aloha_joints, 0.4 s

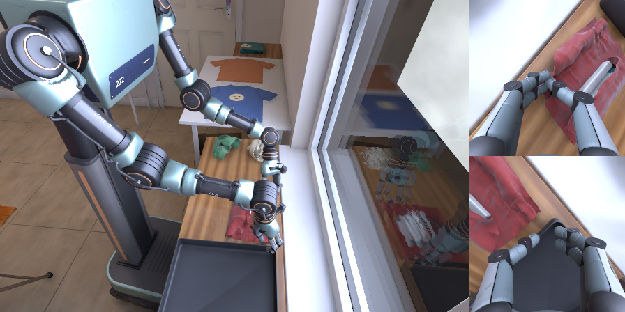R joints 21 -10 61 -6 -77 37, 547 -137 71, 10 6 -99, 84 -54 5, 23, tips 0 -21 146, 12 20 146, -12 19 146. L joints 19 -3 52 29 -63 36, 536 98 31, 18 -48 -86, -70 -68 23, 0, tips 0 6 146, 12 -2 147, -12 -5 147. Torso joints 826. Base. Camera 550 -610 846, -17 73 -66, 97 24 1
[0.334, -0.052, 0.911, 0.509, -1.093, 0.634, 0.00, 0.000, 0.006, 0.146, 0.012, -0.002, 0.147, -0.012, -0.005, 0.147, 0.374, -0.175, 1.066, -0.112, -1.337, 0.649, 0.18, 0.000, -0.021, 0.146, 0.012, 0.020, 0.146, -0.012, 0.019, 0.146, 0.826, 0.000, 0.000, 0.000]

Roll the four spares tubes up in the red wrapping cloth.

[0.360, -0.104, 0.864, 0.459, -1.058, 0.657, 0.00, 0.000, -0.005, 0.141, 0.012, 0.006, 0.143, -0.012, 0.005, 0.143, 0.372, -0.175, 1.070, -0.113, -1.338, 0.648, 0.19, 0.000, -0.021, 0.146, 0.012, 0.020, 0.147, -0.012, 0.020, 0.146, 0.826, -0.005, 0.028, 0.001]
